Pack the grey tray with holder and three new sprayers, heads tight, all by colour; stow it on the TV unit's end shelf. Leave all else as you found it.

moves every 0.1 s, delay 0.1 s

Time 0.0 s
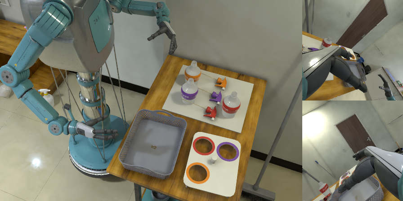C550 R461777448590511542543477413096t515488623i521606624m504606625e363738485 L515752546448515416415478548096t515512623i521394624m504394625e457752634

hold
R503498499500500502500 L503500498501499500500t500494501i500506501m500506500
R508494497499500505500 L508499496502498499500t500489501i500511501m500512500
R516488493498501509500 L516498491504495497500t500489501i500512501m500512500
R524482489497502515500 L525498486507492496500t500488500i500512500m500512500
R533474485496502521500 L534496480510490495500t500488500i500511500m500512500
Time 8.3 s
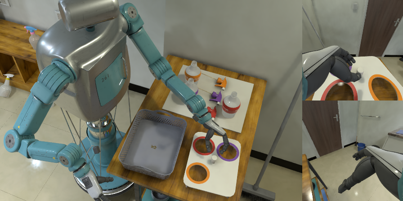C550 R467793379561579509515500401096t515488623i521606624m504606625e370778429 L575812436492571430401500512039t515480624i521427625m504426625e515780534

L499514489t500495500i500504500m500504500e504490489
L499510491m500504500e503492490
L500505495t500496500i500504500m500504500
L500501498t500496500i500503500m500504500
Lt500501500i500503500m500504500
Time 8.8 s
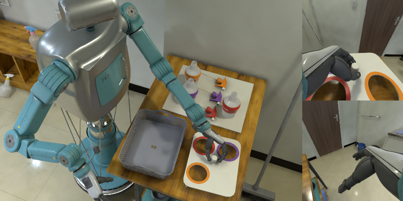C550 R467793379561579509515500401096t515488623i521606624m504606625e370778429 L575819431492571430401500511030t516475624i521431625m504431625e516776529

Li500503500m500504500
Li500503500m500504500
Li500503500m500504500
Li500503500m500504500
Li500504500m500504500
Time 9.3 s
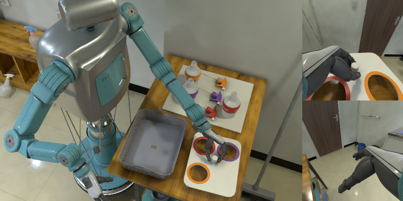C550 R467793379561579509515500401096t515488623i521606624m504606625e370778429 L575819431492571430401500511025t515476624i521435625m504437625e516776529

Lm500504500
Li500504500m500504500
L500496500i500499500m500505500
L500490500m500505500e504500505
L500482500t500497500i500501500m500500499e506499507
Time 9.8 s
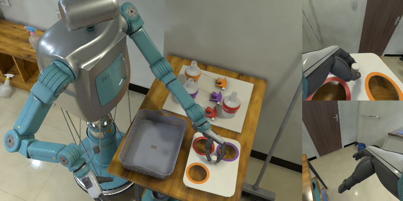C550 R467793379561579509515500401096t515488623i521606624m504606625e370778429 L575818431492571430401500511022t515477625i521439625m504442625e516776529

L500474500t500490498i500505499m500501499
L500466500t501483497i500509498m500503498
L500462500t502479494i499512496m500507497
L500464500
L500471500t502480494i499514495m501509496
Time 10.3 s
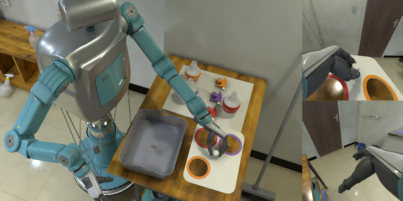C550 R467793379561579509515500401096t515488623i521606624m504606625e370778429 L575804431492571430401500511018t515474624i521439625m504442625e519775532

L500479500
L500486500
L500493500
hold
hold
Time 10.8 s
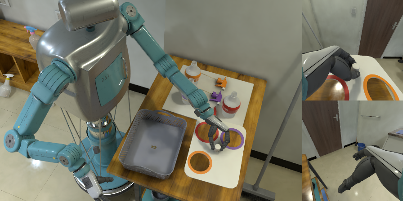C550 R467793379561579509515500401096t515488623i521606624m504606625e370778429 L575794431492571430401500511017t515474624i521440625m505443625e521773532

L500500500
hold
L496500502
L490499504499500500500
L482499508e495512513
L475499511498500500500e494515517
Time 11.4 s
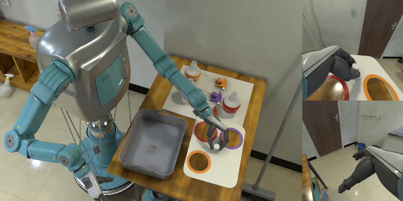C550 R467793379561579509515500401096t515488623i521606624m504606625e370778429 L573794432492570429401500511017t515474624i521440625m505443625e520775533

L466498514498500500500e495516524
L458498517497500501500e497515529
L451497520497501501500e494516531
L448498522497501501500e486519528
L446498522496501501500e479520524
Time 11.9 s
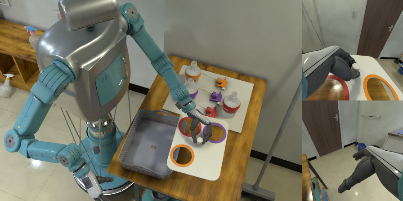C550 R467793379561579509515500401096t515488623i521606624m504606625e370778429 L554792439492567426401500511017t515474624i521440625m505443625e517783546

L446497521496501500500e475520522
L446497522496501500500e473518520
L446497522497500501500e472516519
L449498520497500501500e472513517
L455499518497501500500e473511516
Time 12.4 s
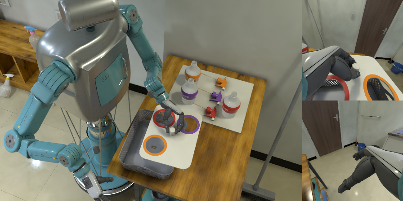C550 R467793379561579509515500401096t515488623i521606624m504606625e370778429 L525791451491562422401500512017t515474624i521440625m505443625e504793558

L465506514498501500500e477509516
L475512510e482506515
L487514505499500500500e489503511
L495512501
L499508500
